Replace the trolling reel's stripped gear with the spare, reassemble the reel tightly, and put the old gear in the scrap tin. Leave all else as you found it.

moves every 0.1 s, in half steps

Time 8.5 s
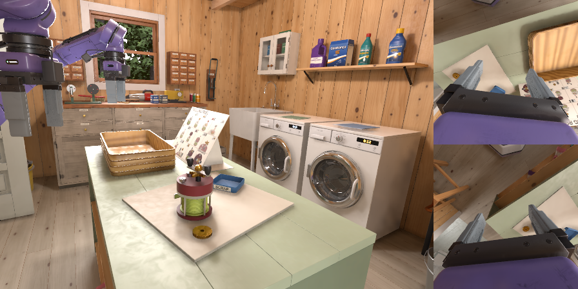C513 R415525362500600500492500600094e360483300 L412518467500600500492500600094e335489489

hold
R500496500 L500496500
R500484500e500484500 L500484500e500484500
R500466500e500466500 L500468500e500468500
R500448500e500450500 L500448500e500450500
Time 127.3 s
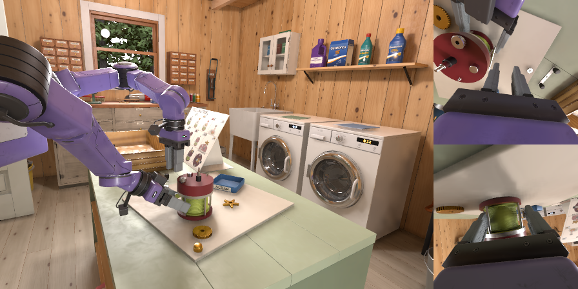C513 R475588419570556543448500585080e427502332 L468567434500600501433499574029e411494496

L549442382498648501500
L548450390498640501500
L538476411498614501500
L526504436499584498500
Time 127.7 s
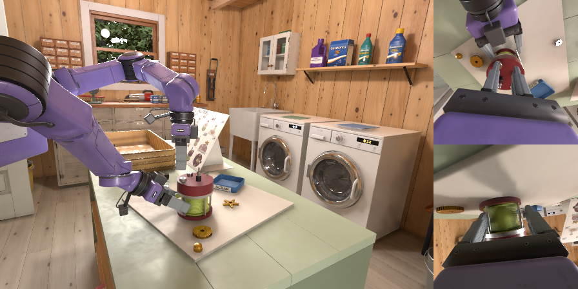C513 R475588419570556543448500585080e427502333 L475560417499600500500500600029e423487482

L514516463499548498500
hold
hold
hold
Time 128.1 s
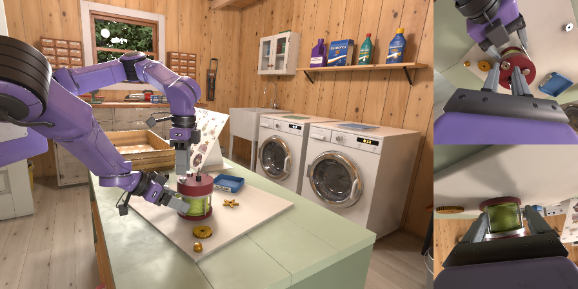C513 R475588419570556543448500585080e427502332 L476562414500600500515500599029e426487478

hold
L500516500500504500500
L500530500500508500500
L500538500
L500534500
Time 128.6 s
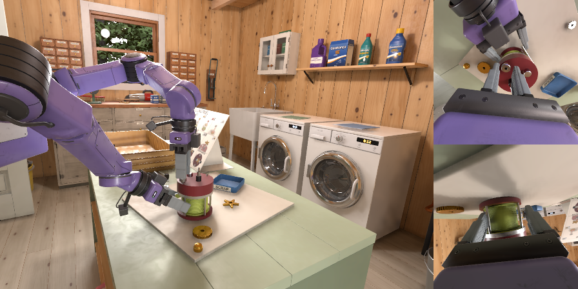C513 R475588419570556543448500585080e427502332 L476566414500600500518500598029e426488478

L500524500
hold
hold
hold
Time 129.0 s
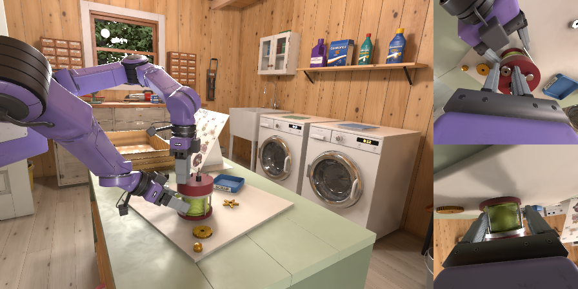C513 R475588419570556543448500585080e427502332 L476569414500600500518500598029e427490477

L500500500500500500471
hold
hold
hold
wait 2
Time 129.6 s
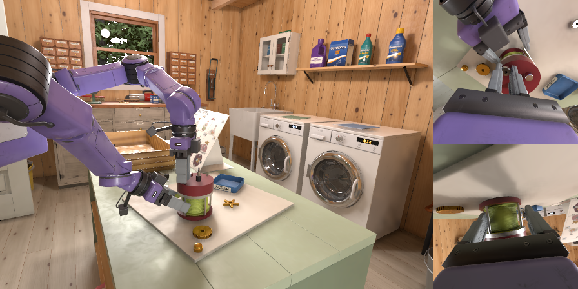C513 R475588419570556543448500585080e427502332 L476569414500600500518500598019e427490478

L499500498500452500500
L499500498500406500500
L499500498500366500500e501514506
L499500498500352500500
